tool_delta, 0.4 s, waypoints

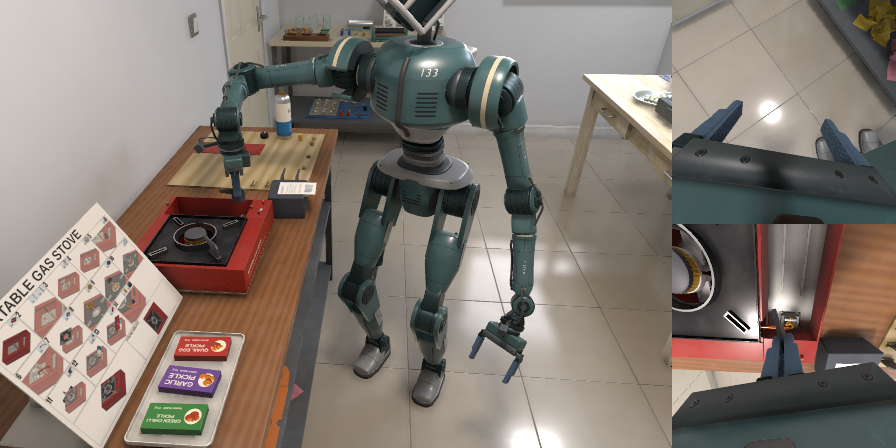R -279 671 1243, 0 100 0, -20 0 98, 4. L 439 1150 1043, -41 84 -34, -61 2 79, 110. Base. Camera 1618, 0 53 85, 100 1 0

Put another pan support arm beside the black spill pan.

R517453500500501464496 L500500500 B500500500
